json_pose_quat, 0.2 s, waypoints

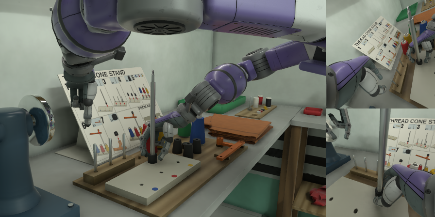R 512 95 54, -2 49 -87, 100 5 0, 37, tips 15 21 124, 24 73 125, 7 72 125, -10 41 66. L 576 273 184, 0 0 -100, -77 64 0, 10, tips 15 -29 124, 15 -64 125, 6 -43 75, -10 -40 66. Base. Camera 41 734 360, 55 -81 -21, -82 -57 1
{"right": {"position": [0.512, 0.095, 0.054], "rotation": [0.183, -0.667, -0.700, -0.176], "gripper": 0.037, "thumb": [0.015, 0.021, 0.124], "index": [0.024, 0.073, 0.125], "middle": [0.007, 0.072, 0.125], "ring": [-0.010, 0.041, 0.066]}, "left": {"position": [0.576, 0.273, 0.184], "rotation": [0.001, -0.424, 0.906, 0.002], "gripper": 0.010, "thumb": [0.015, -0.029, 0.124], "index": [0.015, -0.064, 0.125], "middle": [0.006, -0.043, 0.075], "ring": [-0.010, -0.040, 0.066]}, "base": [0.000, 0.000, 0.000]}

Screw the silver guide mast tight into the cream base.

{"right": {"position": [0.513, 0.096, 0.050], "gripper": 0.025, "thumb": [0.015, 0.027, 0.124], "index": [0.024, 0.067, 0.125], "middle": [0.007, 0.066, 0.125]}, "left": {"position": [0.576, 0.272, 0.183], "rotation": [0.003, -0.425, 0.905, 0.002], "index": [0.015, -0.064, 0.126], "ring": [-0.009, -0.040, 0.066]}}
